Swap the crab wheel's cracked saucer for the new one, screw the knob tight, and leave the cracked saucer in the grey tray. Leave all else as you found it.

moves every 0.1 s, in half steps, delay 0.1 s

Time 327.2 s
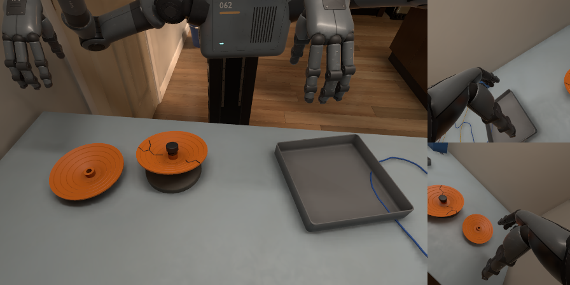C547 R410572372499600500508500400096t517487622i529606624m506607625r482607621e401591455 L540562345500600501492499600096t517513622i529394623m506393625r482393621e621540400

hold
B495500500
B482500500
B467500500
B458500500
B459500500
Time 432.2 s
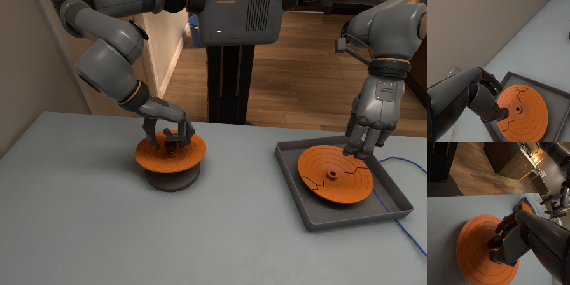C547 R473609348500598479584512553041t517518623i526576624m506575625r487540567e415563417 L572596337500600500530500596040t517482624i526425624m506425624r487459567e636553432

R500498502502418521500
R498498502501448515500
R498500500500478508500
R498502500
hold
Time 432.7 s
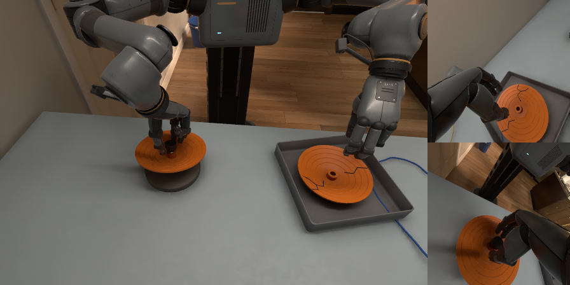C547 R474609348499598479545519587041t517518623i526576624m506575625r487540567e423563410 L572596337500600500530500596040t517482624i526425624m506425624r487459567e635554432

Rm500499499
Rt500506500i499495500m500493499
R500500502500502500500t500511500i499489500m500488500
R500500502500506498500t500511500i499489500m500489500
R500500500500508498500t500509500i499490500m500495500
R498502500498514498500t500502499i500501500m500499499
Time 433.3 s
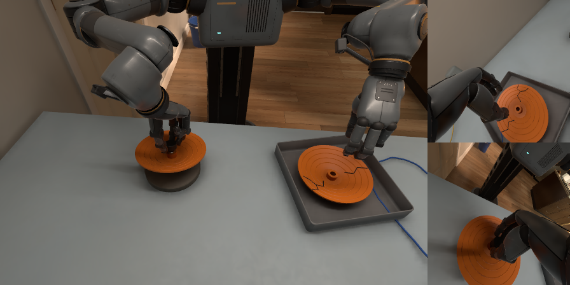C547 R473609349499598479548519586024t517526624i525566625m506566625r487540567e422563411 L572596337500600500530500596040t517482624i526425624m506425624r487459567e635554432

R498502500499522496500t501509497i500500499m500495497r500500498
R500502500500548490500t502514495i500497498m500492496r500500497
R500502500498582481500t502511497m500493498r500500497e448492548
R500502500497602477500t501509498i500497499m500494498r500500497
R498502500497608475500r500500497
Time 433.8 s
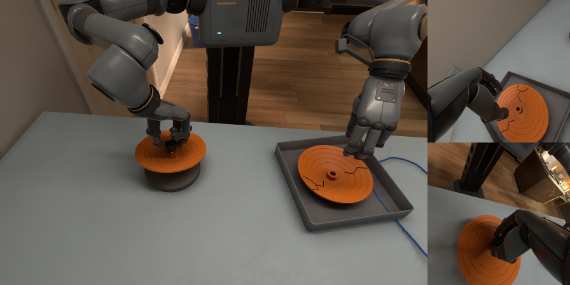C547 R473609349498598479583513554022t517528623i525566624m506567624r487540564e412561421 L572596337500600500530500595040t517482624i526425624m506425624r487459567e635554432

R498502498499608475500t501510497i500496499m500493497r500500497
R497504497499606477500t501512497i500495499m500491497r500500497e458456579 L500500498
R495504497498598479500t501513497i500494499r500500497
R494502499498582481500
R495504497497572485500r500501498
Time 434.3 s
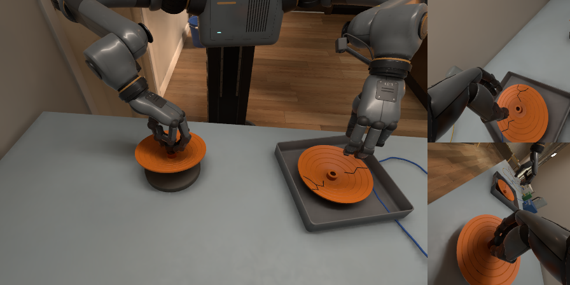C547 R473610349498598480593494464022t518529623i525567624m506567624r487540559e402553439 L572596337500600500530500596040t517482624i526425624m506425624r487459567e635554432

R497504497497568485500
R496504499499568485500
R496504499499568485500t499512496r500501499
R496506499499572487500
R496504499500586484500
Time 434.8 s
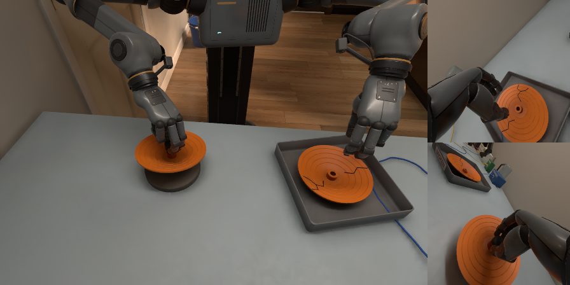C547 R474610349499598479552483416022t518529623i525567624m506567624r487542557e400554444 L572596337500600500530500596040t517482624i526425624m506425624r487459567e635554432

R494504499498600481500
R494504499498608479500
R492504498498608479500
R492504498500596484500
R492502500501578488500
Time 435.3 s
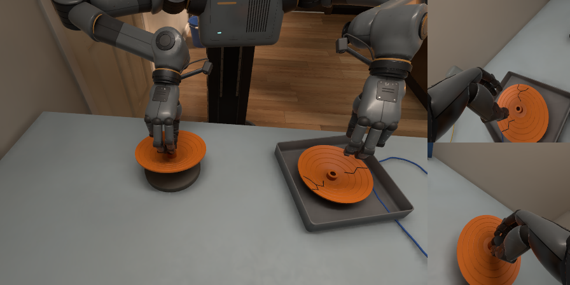C547 R474610348501598478462480410022t517529623i525567624m506567624r487542557e407571429 L572596337500600500530500596040t517482624i526425624m506425624r487459567e635554432

R493502503501546494500
hold
R493504503502504502500
hold
R491502502t500509498i500496499m500494498r500501500
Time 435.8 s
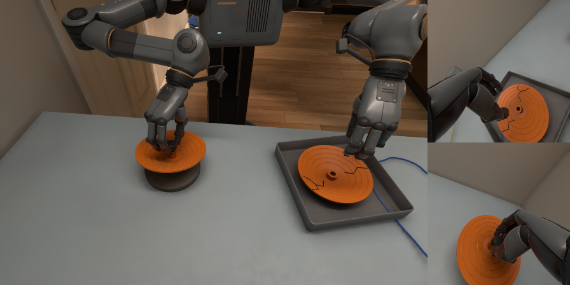C547 R474610348500598478438483424022t517528623i525566624m506567624r487542557e411575424 L572596337500600500530500596040t517482624i526425624m506425624r487459567e635554432

R493500503502498502500t500503499i500498499m500498499
R493498505501492504500t500499500i500501500m500501500r500499500
R493498505501480506500i500501500r500499500
R495498503502462509500t499499500i500502500m500502500
R496500501503432515500t499498500i500502500m500503500
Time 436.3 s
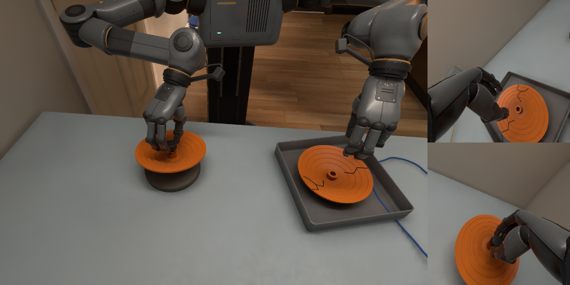C547 R473609349499598479451481415026t518526623i526569624m506568624r487542557e408572428 L572596337500600500530500595040t517482624i526425624m506425624r487459567e635554432

R498500500502404521500t499494500i500505500m500507500r500500502e454434576
R500500502501390523500t499493500i501507500m500507500r500499505
R500498502499392522500r500498506 L502500500
R500498500500404520500i500502500r500499506e489442539
R498498498500418516500r500500505
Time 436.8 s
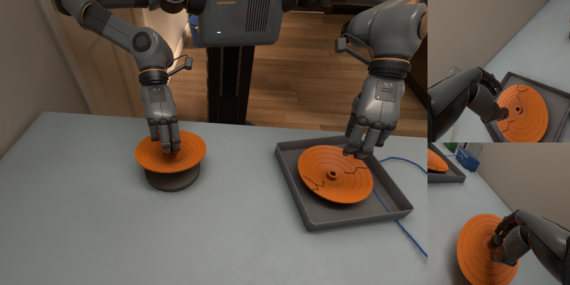C547 R473610349498598480540482410040t517519623i526576624m506575624r487540563e400555444 L572596337500600500530500595040t517482624i526425624m506425624r487459567e635553432

R497498495499424514500 L500500500
R497498495499430514500r500500502
R497498497499432514500
R498500500500430516500
R500500500502424517500
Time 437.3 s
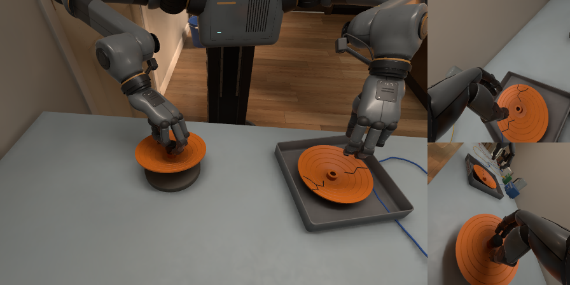C547 R473609348498598479589492455041t516519623i526576624m506576624r487540566e402552440 L572596337500600500530500596040t517482624i526425624m506425624r487459567e636553432

R502500500502412519500
R504500501502402521500 L498500500
R502500500501394523500e544532422
R502500500503390525500
R502500502503390525500e565516418
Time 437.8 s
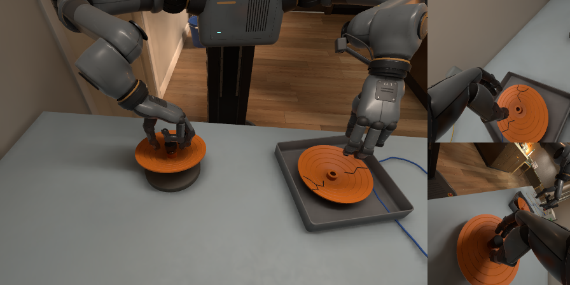C547 R473609348499598478590510543041t516519623i526576624m506576624r487540566e411560422 L572596337500600500530500596040t517482624i526425624m506425624r487459567e635553432

R500502502503400525500e563502430
R498500500502418521500
R498500500501444515500
R498500502500476508500
R498500502501494504500
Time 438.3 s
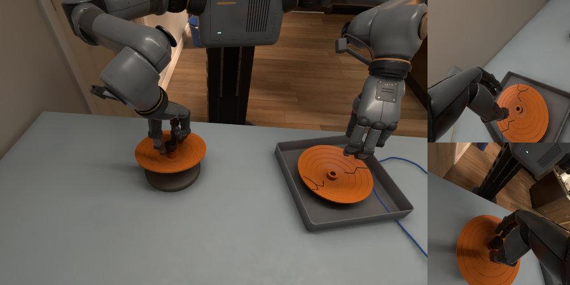C547 R473609349499598479545519587041t516519623i526576624m506576624r487540566e422561411 L572596337500600500530500596040t517482624i526425624m506425624r487459567e635554432

L500500500
hold
R502500500500502500500t500505500i500495500m500495500
R502500500498504500500t500510500i499490500m500489500
R500498502498506500500t500511500i499489500m500488500
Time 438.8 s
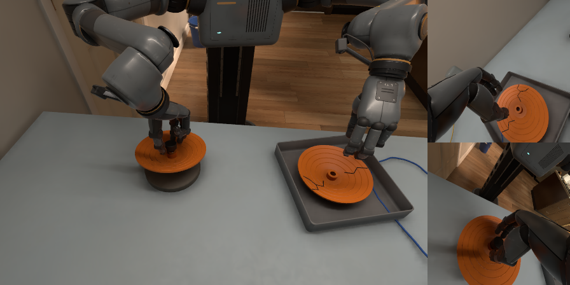C547 R474609349498598479546520587031t517523623i526571625m506571624r487540566e422561411 L572596337500600500530500596040t517482624i526425624m506425624r487459567e635554432

R498498502500508498500t500509501i499490500m500493500
R500500500501512496500t500496500i500495500m500501500
R500500500499520496500t501502499i500499500m500497499
R500502500498544491500t502510497i500497498m500493497r500500498e474490523
R500502498498578483500t502517496i500494498m500491497r500500497
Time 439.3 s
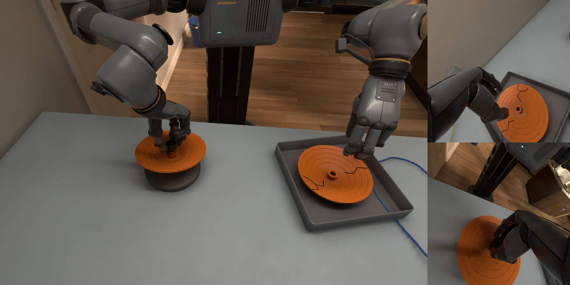C547 R473609349498598479563518576023t516526623i525564625m506566625r487540566e419560414 L572596337500600500530500595040t517482624i526425624m506425624r487459567e635554432

R498502498499602477500t501513497i500495498r500500497
R498502498497610475500t501514496i500494498r500500497
R497502497497610475500t501515496i499493498m500490497r500500497e444470586
R497504497497606475500t501516496i499492498m500490496r500500497
R495504497499598477500t501515496m500489496r500500497
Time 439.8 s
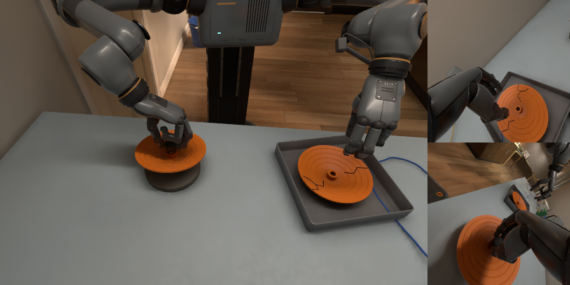C547 R474609349498598479599500490021t517528623i525565624m506567625r487540561e404554433 L572596337500600500530500596040t517482624i526425624m506425624r487459567e635554432

R495504497498584481500
R495504497497574485500r500501498
R494504499499570485500
R494506499499568485500
R496506499499568485500r500501499e493524511
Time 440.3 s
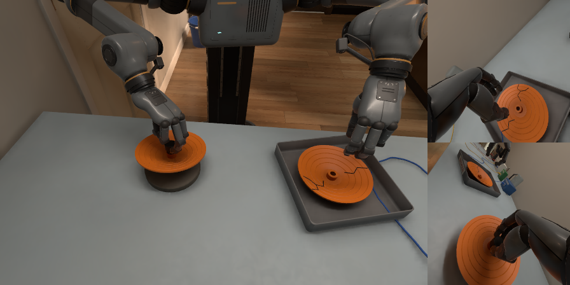C547 R474609349498598479568486428021t517528623i525565624m506567625r487541558e401551443 L572596337500600500530500596040t517482624i526425624m506425624r487459567e635554432

R496506501499572485500e493546503
R494506501500586484500e496562489
R494506499498602479500t500514496r500501499
R494506499499610477500
R494504499498610479500
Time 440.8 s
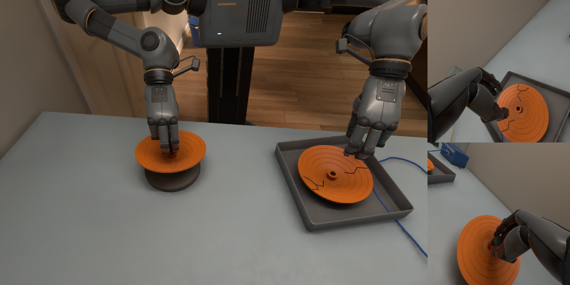C547 R474609348500598479490479403021t517528623i525565625m506567625r486543557e402567437 L572596337500600500530500596040t517482624i526425624m506425624r487459567e635554432

R494504501500598484500
R494504501499578487500e546542439
R493504503499546494500
hold
hold
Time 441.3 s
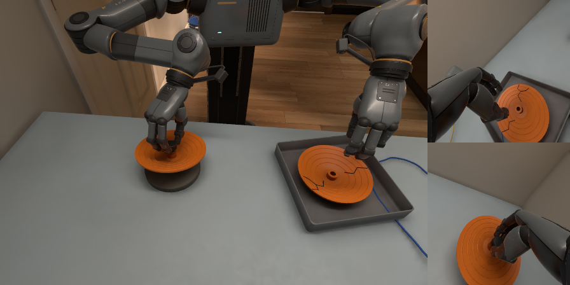C547 R474609348499597478438482424021t517528623i525565624m506566625r486543557e411578424 L572597337500600500530500596040t517482624i526425624m506425624r487459567e635553432

hold
R493502503502498502500t500511497i500493498m500492497
R493502503502494502500t500504499i500498499m500497499
R493502505503480505500t500499500i500501500m500501500
R495502505502462509500i500501500m500502500
R495502503501432515500t499498500i500502500m500502500e456452558
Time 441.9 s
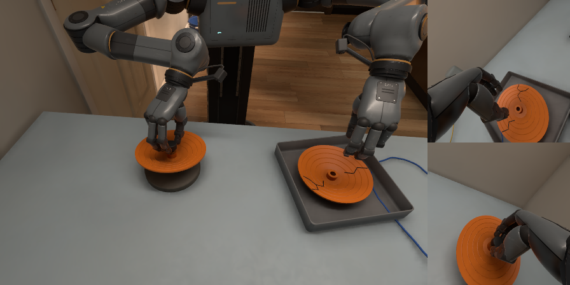C547 R474609348499598479447481417024t518526623i525567625m506567625r486543557e408575428 L572597337500600500530500595040t517482624i526425624m506425624r487459567e635554432

R496502501502406521500t499498500i500502500m500503500
R497502503501392523500t499494500i501506500m500506500r500499502
R500500502501392523500t500493500i501508500m500507500r500499505
R502498500500404518500i501507500r500498506e492432535 L502500500
R500496498500418516500i500503500r500498506
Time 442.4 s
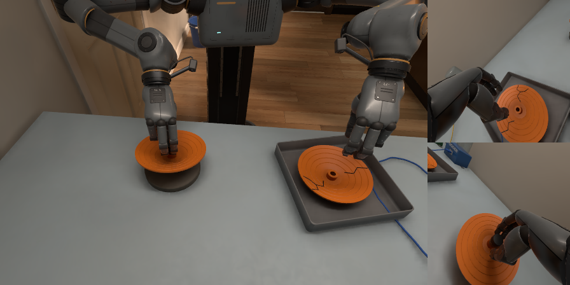C547 R473610349498598479533481407038t517520623i526575625m506574625r487542560e400557444 L571596337500600500530500595040t517482624i526425624m506425624r487459567e635554432

R497498497500424516500i500499500r500499505 L502500500
R497498497499428514500
R497498497499430514500r500500502 L498500500
R498500500501428515500
R502500500502420517500
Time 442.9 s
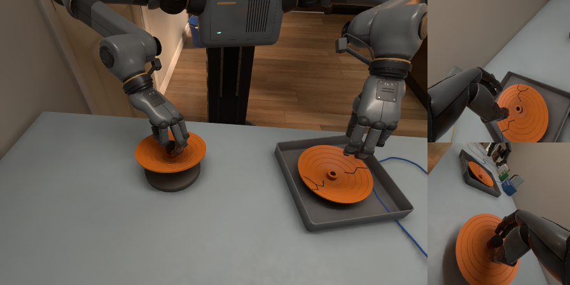C547 R473610348498598478586491450041t517518623i526575625m506576625r487540566e402553440 L572596337500600500530500596040t517482624i526425624m506425624r487459567e635554432

R504500501502410519500
R504500501502400521500
R502500502503394523500
R500500502503390525500e558526414
R500500500502390527500
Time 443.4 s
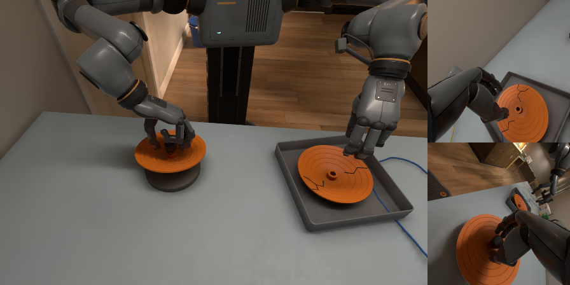C547 R473610348500598478593508535041t517518623i526575625m506576625r487540566e412562421 L572596337500600500530500596040t517482624i526425624m506425624r487459567e635553432

R500500500501402525500e560498431
R500500502502418521500
R498500502501448515500
hold
R498500500502496502500
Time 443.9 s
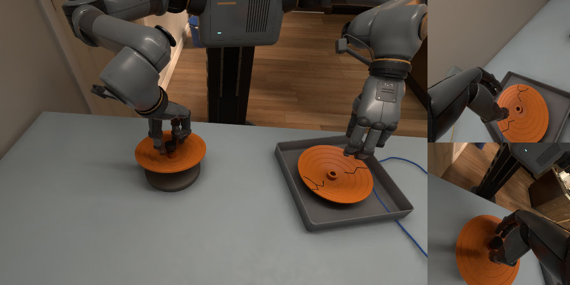C547 R474610349499598479545519587041t517518623i526575625m506576625r487540566e422562411 L572596337500600500530500596040t517482624i526425624m506425624r487459567e635554432

hold
R500500500
Ri500499500m500499500
Rt500505501i499494500m500493500
R500498500498504500500t500511501i499488500m500488500
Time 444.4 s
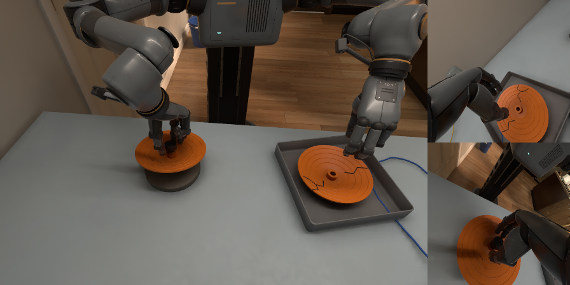C547 R473610349499598479545519587040t517518623i526575625m506575625r487540566e422562410 L572596337500600500530500596040t517482624i526425624m506425624r487459567e635554432

R500498500498506500500t500511500i499488500m500487500
R500500500500508498500i499494500m500494500
R500500500500514498500t500501499i500498499m500497498
R500500498499522496500t501508497i500496498m500495497r500500499
R500500498498548489500t502515496i499492498m500491496r500500497e472492526
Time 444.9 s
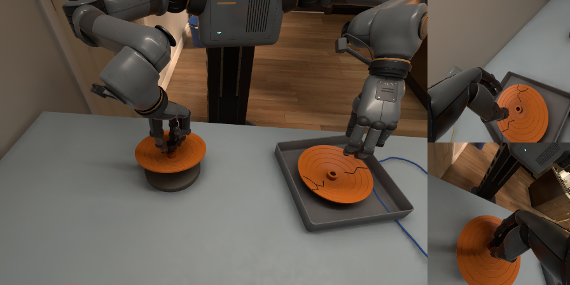C547 R474610349498598479553519583024t517525624i525565625m506566625r487540566e421562412 L572596337500600500530500596040t517482624i526425624m506425624r487459567e635554432

R498500500498582481500t502519494i499490497m500490496
R498502500497602477500t501518495r500500497
R498502498497610475500r500500497
R498502498497610475500r500500497e447466582
R497502497497608475500r500500497
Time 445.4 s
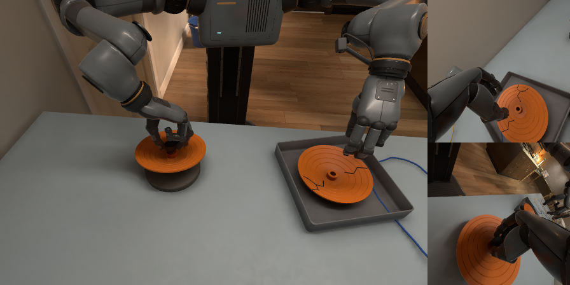C547 R474610349498598479598506517021t517528623i525565625m506566625r487540562e406558429 L572596337500600500530500596040t517482624i526425624m506425624r487459567e635554432

R495504497499598477500
R495504497498584481500r500501497
R495504497498572483500
R495504497499568485500
R496504499499568485500r500501499
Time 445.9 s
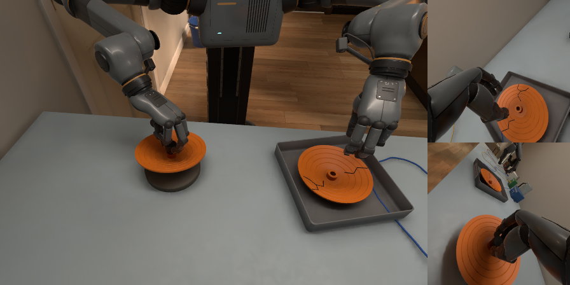C547 R474610349498598479580489442021t517528623i525565625m506566625r487541558e401552442 L572596337500600500530500596040t517482624i526425624m506425624r487459567e635554432

R496504499499568485500
R496506499499572485500
R496506499500586482500
R496504499498600479500
R494504499498608479500
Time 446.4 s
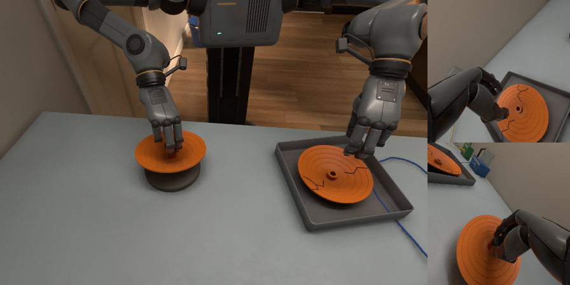C547 R474610348499598479520480404021t517528623i525565625m506566625r487542557e401559440 L572596337500600500530500596040t517482624i526425624m506425624r487459567e635554432

R494504499498608479500
R494504501498596481500
R494504501499578485500
R496504501501546494500
R495504503
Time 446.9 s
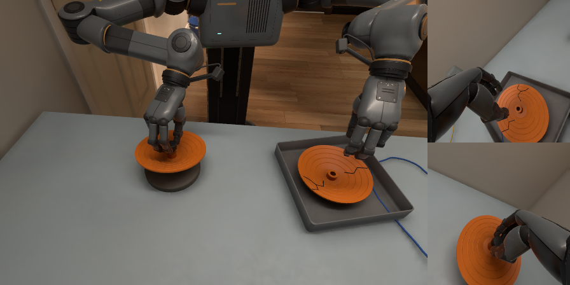C547 R474610348500598478440482422021t517528623i525565624m506566625r487542557e411574424 L572596337500600500530500596040t517482624i526425624m506425624r487459567e635554432

hold
hold
R495502503502498502500t501508498i500495499m500495498
R495500503502492502500t499500500i500499500m500499500
R495500503501480504500t500499500i500501500m500501500
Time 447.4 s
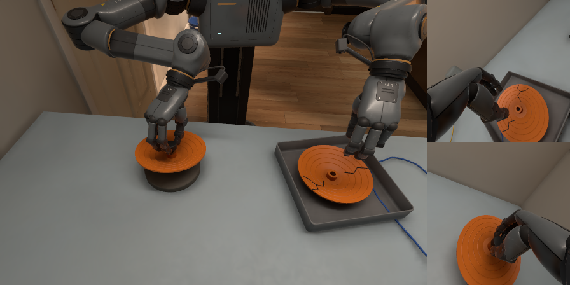C547 R474610348499598478439482423022t518527623i525565625m506566625r487542557e410574424 L572596337500600500530500596040t517482624i526425624m506425624r487459567e635554432

R495500503502462509500t499499500i500502500m500502500
R495502503500432516500t499499500i500502500m500503500
R498502502502406521500t500498500i500502500m500503500e454432576 Le500498500
R499500504503392523500t500492500i501508500m500508500r500499504
R499498504502392521500t500493500i501509500r500499505
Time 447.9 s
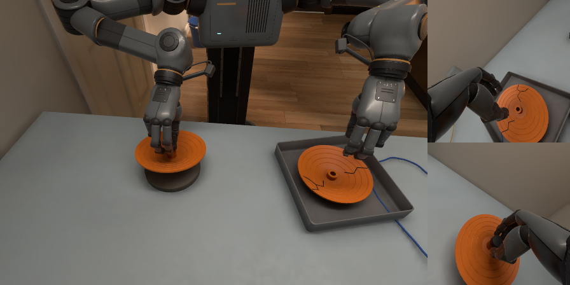C547 R473610348498598479494479402029t517524623i526569625m506570625r487542557e401561439 L571596337500600500530500595040t517482624i526425624m506425624r487459567e635554432

R500500502500404518500i501506500r500498506
R500498498500416516500t500499500i500501500r500499506e498454518 L502500500
R498498498501424515500
R497496497499430514500
R496500499501434515500 L500502500
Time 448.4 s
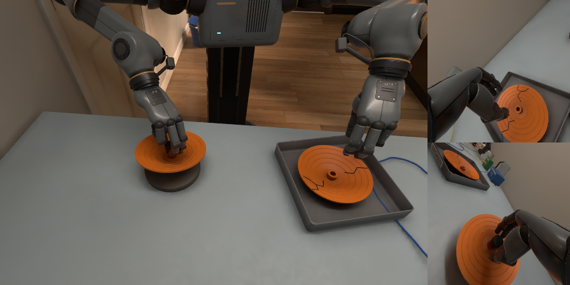C547 R473610348498598479570486430041t517518623i526576625m506576625r487540566e401551443 L572596337500600500530500596040t517482624i526425624m506425624r487459567e635553432

R498500500501432515500
R502500500502422517500
R504500501502412519500r500500501
R504500501502402521500
R502500500503394523500
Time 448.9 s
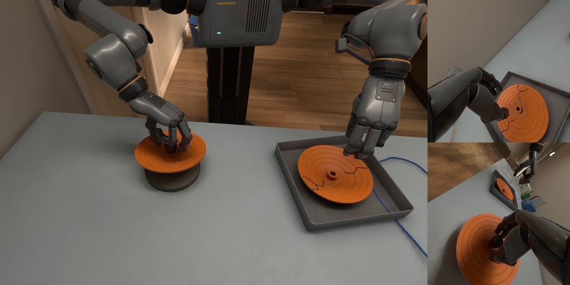C547 R473610348498598478600500494041t517518623i526576625m506576625r487540567e406556431 L572596337500600500530500596040t517482624i526425624m506425624r487459567e635554432

R500500500503390525500
R500500500502390527500e563518418 Le500500500
R500500502503400525500e563498430
R500500502503418521500
R498500502501444515500
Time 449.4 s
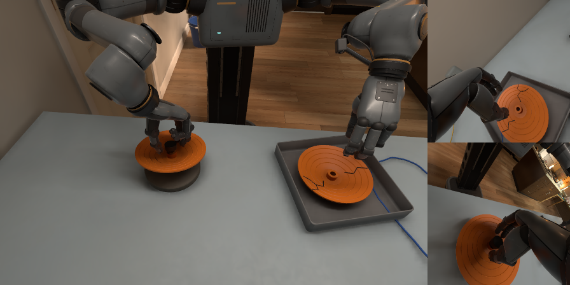C547 R474610348499598478560518578041t517518624i526576625m506576625r487540567e420560412 L572597337500600500530500596040t517482624i526425624m506425624r487459567e635554432

R498500502500474508500
R498500500
hold
hold
R498500502502502500500t500505500i499493500m500494500
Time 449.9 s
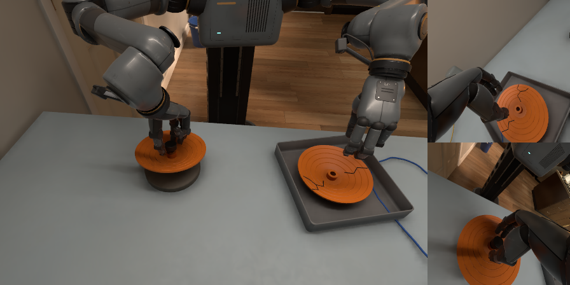C547 R474610348498598478545520587041t517518624i526576625m506576625r487540567e422560410 L572596337500600500530500596040t517482624i526425624m506425624r487459567e635554432

R498500502502504498500t500511500i499488500m500488500
R498500500500506498500t500512500i499487500m500487500
R500500500500506498500t500511500i499493499m500494499
R500500500500506500500t500506499i500495499m500495498r500500499
R498502498498510498500t502522492i499488496m500487494r500500498
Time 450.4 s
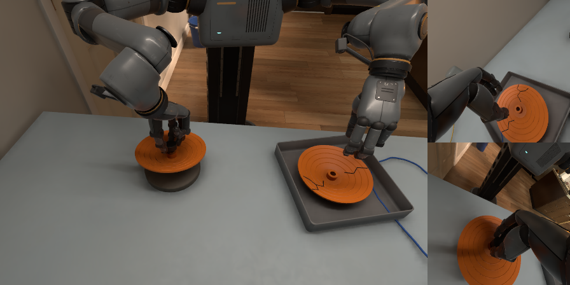C547 R473610349498598480549519585023t517527624i525565625m506567625r487540567e422560411 L572596337500600500530500596040t517482624i526425624m506425624r487459567e635554432

R500500500499520496500t504532486i499483494m500482492r500500497
R500500500500536492500t504533486i499482493m500481492r500500497e480492518
R500502498499566485500t504531487m500482492r500500497
R500504498498594481500m500481492r500500497
R498506498497608477500t505535484i498481492m500479490r500500497
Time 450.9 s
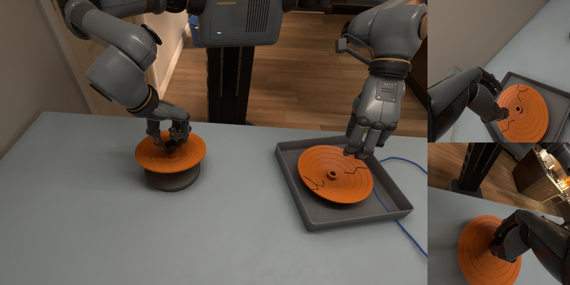C547 R473610349498598480584513553020t517529623i525564625m506566625r487540562e414559419 L572596337500600500530500595040t517482624i526425624m506425624r487459567e635554432

R497506495497610475500t505539481i498479492m500477489r500500497e443472584
R497508495497608477500t506540479i498478491m500476488r500500497
R495510493498604479500
R493510492498590481500r500501498
R493510494498576483500
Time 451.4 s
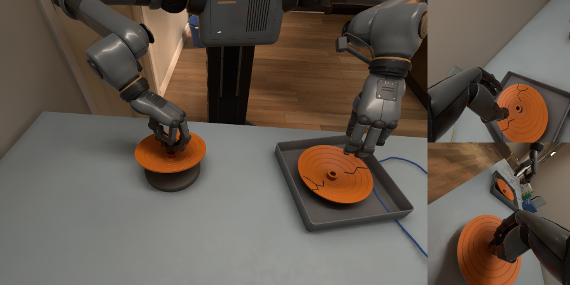C547 R474610349498598480592494462019t518529623i525564625m506566625r487540558e403551438 L572596338499600500530501596040t517482624i526425624m506425624r487459567e636553432

R493512494499570485500
R493512494501568486500t504540480r500501499
R493512494501568486500e491526514
R493514496499570485500e492546507 L497500497
R493514496499580485500e495560493 L497500497
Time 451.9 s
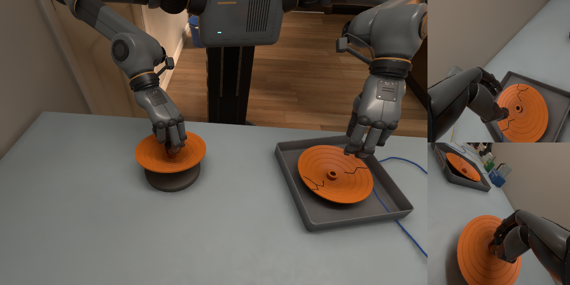C547 R474610349499598479551482416019t517529623i525564624m506566625r487542557e400555444 L572596338500600500530500596040t517482624i526425624m506425624r487459567e635554432

R491514496500596482500
R493514496500608480500
R491514496500612480500 L498502498
R490512498500604480500e550574423
R490512500501582486500e545542436 L497500497
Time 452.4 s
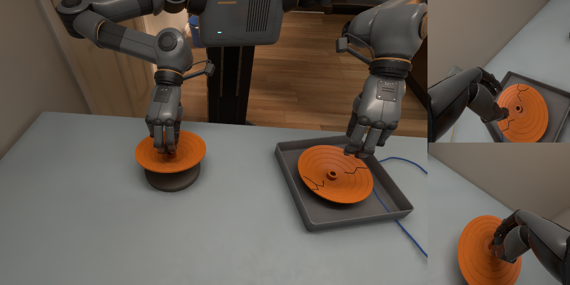C547 R474610348500598478460480411019t517529623i525564624m506566625r487542557e407574430 L572596337500600500530500596040t517482624i526425624m506425624r487459567e636553432

R490512500502554492500e532522458
R489512502503528497500
R489512502502512498500
R491514502 L498500500
hold
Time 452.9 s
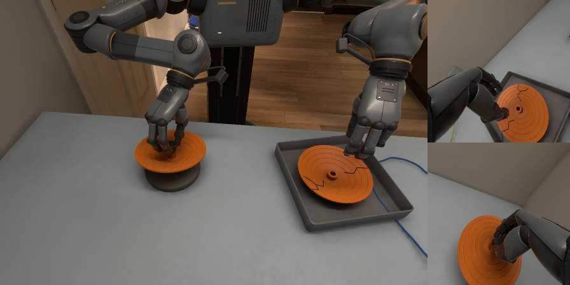C547 R474610348500597478438482424019t517529623i525564624m506566625r487542557e411577424 L572596337500600500530500596040t517482624i526425624m506425624r487459567e635554432

L498500500
hold
R491510502t502524492i499487496m500486495r500501500
R491504504503500503500t500502500i500499500m500498500r500501500
R490500506503498503500t500499500i500501500m500501500r500499500
R493500505502496502500t500499500i500501500m500501500r500499500
R493502505501484504500t499499499i500501499m500502499
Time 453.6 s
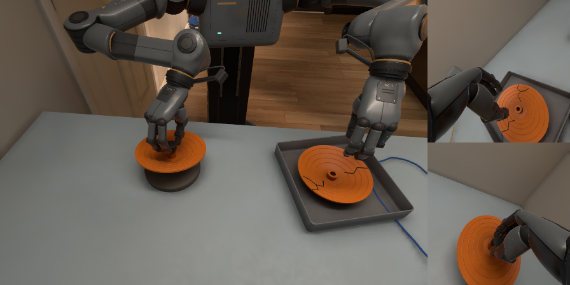C547 R474610348499598479439483423025t518526623i525566625m506568625r487542557e411576424 L572597337500600500530500595040t517482624i526425624m506425624r487459567e635554432

R495502503500464508500t499499499i500501499m500503499
R495502503501440513500t499493500i501507500m500508500r500499503
R498500502502416517500t499490500i501510500r500499505
R500500502502398521500t500493500r500499507e456422576 L502500502
R502500502501392523500t500498500i500503500r500499506
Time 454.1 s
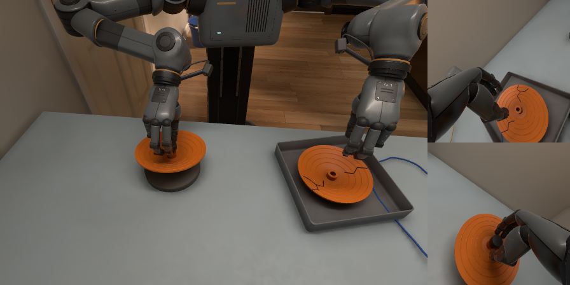C547 R473610348498598480498480402042t517517623i526576625m506575625r487540562e402565438 L571596337500600500530500595040t517482624i526425624m506425624r487459567e635554432

R500500502502398521500i500499500r500500505 L502500500
R498498500500412516500t500501501
R497496497499424514500
R497498497499428514500
R496498499501430515500 L498500500
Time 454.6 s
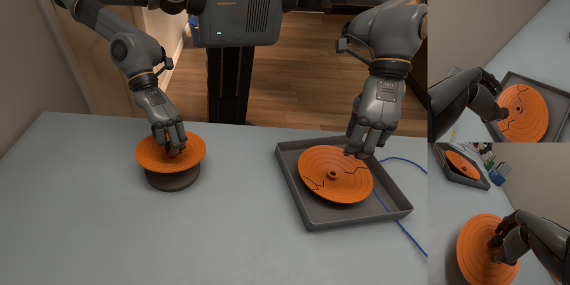C547 R473610348498598479572487431041t517518624i526576625m506576625r487540566e400554443 L572596337500600500530500596040t517482624i526425624m506425624r487459567e636554432

R498500500501430515500e510496474
R500500500501426515500
R502500500502414519500
R503500503502404521500
R504498501502410517500
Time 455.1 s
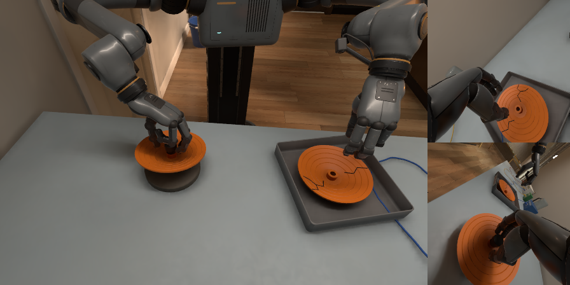C547 R473610348498598478600502499041t517518624i526576625m506576625r487540566e405558432 L572596337500600500530500596040t517482624i526425624m506425624r487459567e635554432

R502500500503428515500
R500500500502460511500
R500500502501486504500
hold
hold
